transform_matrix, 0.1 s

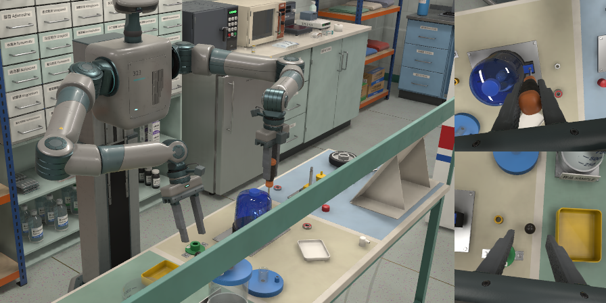R 589 -271 104, 34 -2 -94, -7 -100 0, 58. L 625 72 197, 0 0 -100, 2 100 0, 29. Base. Camera 1623 -1442 1020, -57 73 -38, 78 63 3
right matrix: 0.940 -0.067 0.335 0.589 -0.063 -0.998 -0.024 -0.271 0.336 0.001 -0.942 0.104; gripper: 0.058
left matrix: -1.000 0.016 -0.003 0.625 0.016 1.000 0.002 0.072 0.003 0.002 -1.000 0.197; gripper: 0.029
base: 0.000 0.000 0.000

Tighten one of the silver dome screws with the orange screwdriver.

right matrix: 0.939 -0.067 0.336 0.588 -0.063 -0.998 -0.023 -0.271 0.337 0.001 -0.941 0.104
left matrix: -0.808 -0.589 -0.004 0.623 -0.589 0.808 0.000 0.073 0.003 0.003 -1.000 0.199; gripper: 0.019
